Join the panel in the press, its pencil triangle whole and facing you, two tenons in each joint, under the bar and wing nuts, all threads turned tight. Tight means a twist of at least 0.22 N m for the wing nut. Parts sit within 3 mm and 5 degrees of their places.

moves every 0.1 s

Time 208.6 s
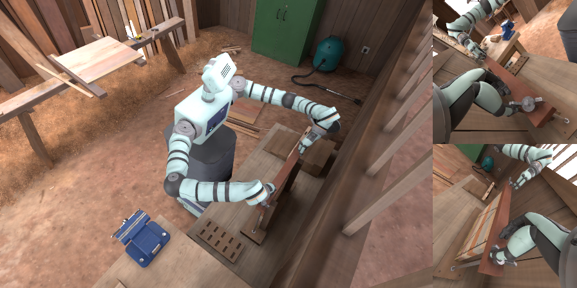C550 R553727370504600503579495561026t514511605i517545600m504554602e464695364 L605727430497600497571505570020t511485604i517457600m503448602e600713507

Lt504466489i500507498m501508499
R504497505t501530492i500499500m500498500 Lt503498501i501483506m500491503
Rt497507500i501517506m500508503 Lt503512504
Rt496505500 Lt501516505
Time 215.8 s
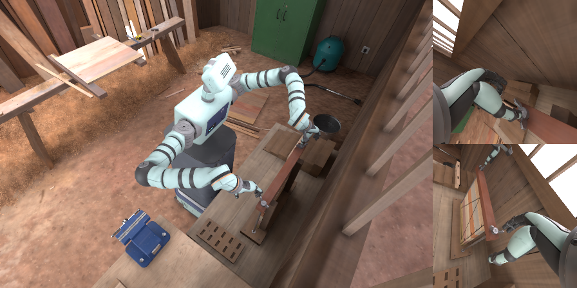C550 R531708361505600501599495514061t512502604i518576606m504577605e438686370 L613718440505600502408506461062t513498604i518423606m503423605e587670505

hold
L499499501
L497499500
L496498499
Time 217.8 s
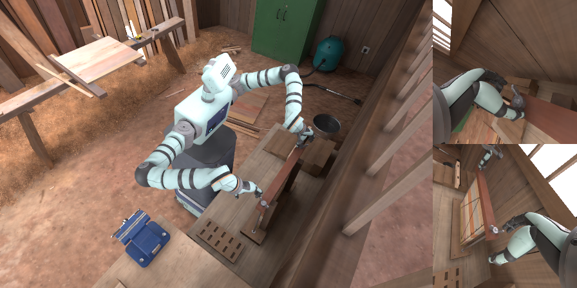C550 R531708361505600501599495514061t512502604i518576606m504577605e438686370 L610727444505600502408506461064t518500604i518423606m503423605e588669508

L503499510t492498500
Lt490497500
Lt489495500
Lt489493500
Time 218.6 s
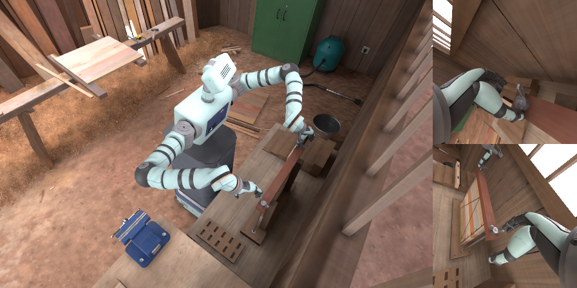C550 R531708361505600501599495514061t512502604i518576606m504577605e438686370 L611727445505600502408505460065t515501604i518423606m503423605e589669509

Lt487490499
Lt487490499
Lt488490499
Lt494496500i500502500m500504500
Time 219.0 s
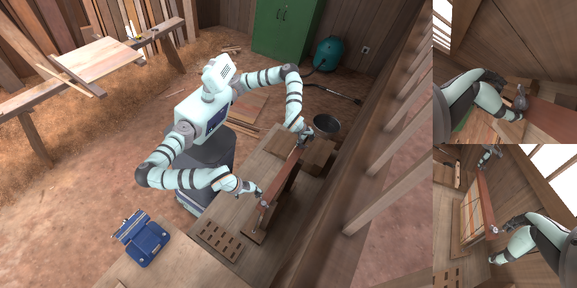C550 R531708361505600501599495514061t512502604i518576606m504577605e438686370 L610727445505600502408505460064t514500604i518423606m503423605e589669509

L501498506t498499500i500508500m500509500
L502498506t499499500i500510500m500512500
L502498505i500510500m500512500
L502499504t496497501i500511500m500505500
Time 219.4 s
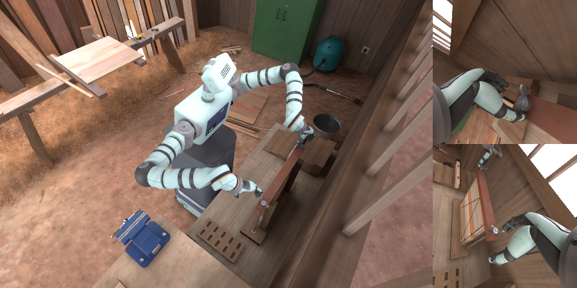C550 R531708361505600501599495514061t512502604i518576606m504577605e438686370 L611727446505600502408506461056t517503604i518434606m503436606e589669510

L502499503i500505500m500506500
L503498504i500501500m500501500
L503499504t496485501i499504499m500504499
L503499504t497471500i499512497m500506498
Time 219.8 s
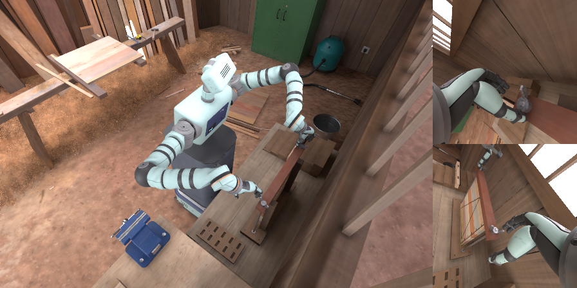C550 R531708361505600501599495514061t512502604i518576606m504577605e438686370 L611727446505600502408506461053t517505604i518439605m503439605e589669510

Lt498459496i499520494m500510496
L504499505t498459495
Lt499461494i500511496m500507498
Lt500463492i500506498m500506499
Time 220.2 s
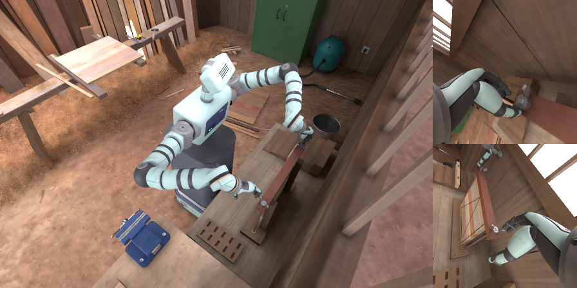C550 R531708361505600501599494514061t512502604i518576606m504577605e438686370 L610727446505600502408505461028t515494605i517458600m503449602e589670510

hold
hold
Lt499494500i501481506m500488504
Lt499487499
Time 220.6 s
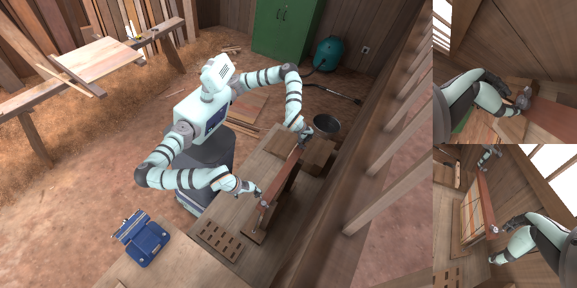C550 R531708361505600501599495514061t512502604i518576606m504577605e439686370 L611727446505600503408506461032t514494605i518452603m503448603e590670510

L506498505t499489499i501479505m500485503
L500498502t498490499i500483501m500486501
L497496501500500500500t498493499i500483500m500484500
L496494500t498496500i500486500m500486500
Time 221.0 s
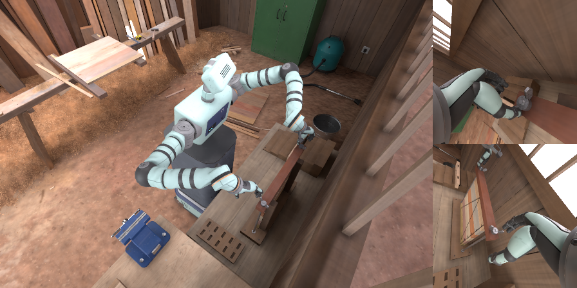C550 R532708361505600501599495514061t512502604i518576606m504577605e439686370 L611726446505600503408505461053t513495604i518429605m503429605e589669510

L496488500t498498500
L497480501
L497475503500501500500t499500500
L496474506500502500500t501503500
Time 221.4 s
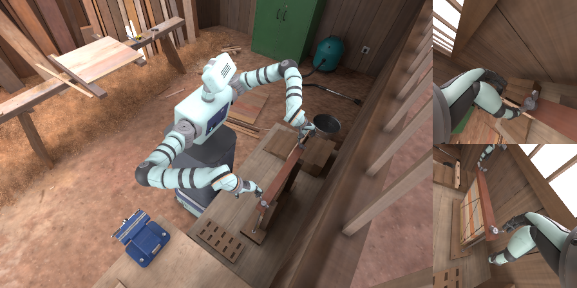C550 R531708361505600501599495514061t512502604i518576606m504577605e438686370 L609718446505600502408505462058t511493604i518424605m503423605e587665510

L494477510500506500500t501504500
L492483514500512500500t501504500e506499522
L490487518500516500500
L489489520500517500500
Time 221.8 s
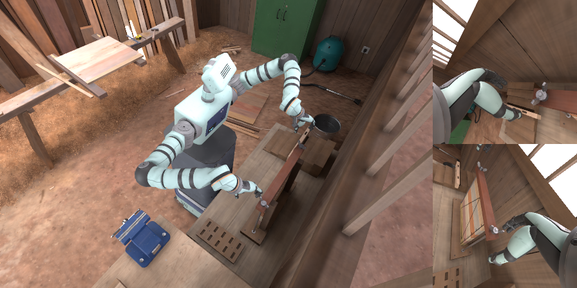C550 R531708361505600501599495514061t512502604i518576606m504577605e438686370 L606711452505600501402506481061t512497604i518424605m503423605e588663520

L488490520500516500500
L488490519500516500500
L491492514500512501500
hold
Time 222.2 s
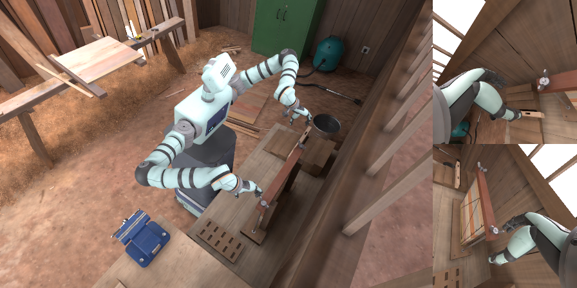C550 R531708361505600501599495514061t512502604i518576606m504577605e438686370 L602708459506600500400506501062t512498604i518424605m503423605e590664532

hold
L500499501500500500500
hold
hold
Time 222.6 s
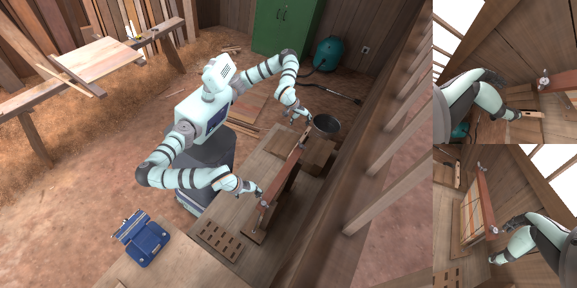C550 R531708361505600501599495514061t512502604i518576606m504577605e438686370 L602708458505600500400505501062t512498604i518424605m503423605e590664533

hold
hold
L499499501
hold
hold
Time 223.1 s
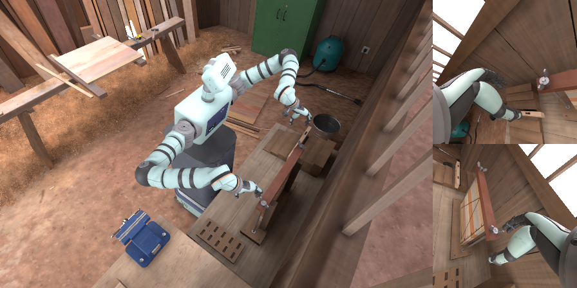C550 R531708361505600501599495514061t512502604i518576606m504577605e438686370 L602708458505600500400505501062t512498604i518424605m503423605e590664533

hold
hold
hold
hold
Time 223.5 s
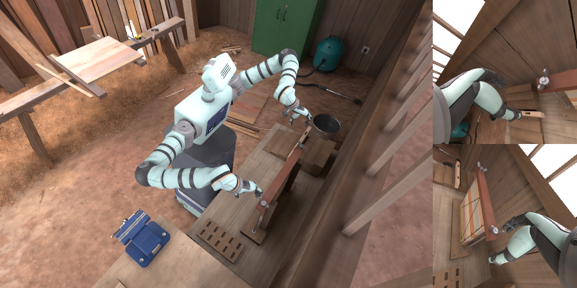C550 R531708361505600501599495514061t512502604i518576606m504577605e438686370 L602708458505600500400505501062t512498604i518424605m503423605e590664533

hold
hold
hold
hold
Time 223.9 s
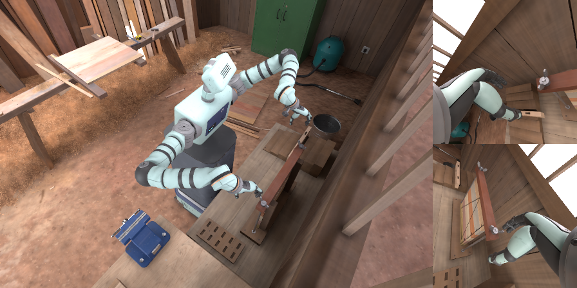C550 R531708361505600501599495514061t512502604i518576606m504577605e438686370 L602708458505600500400505501062t512498604i518424605m503423605e590664533

done
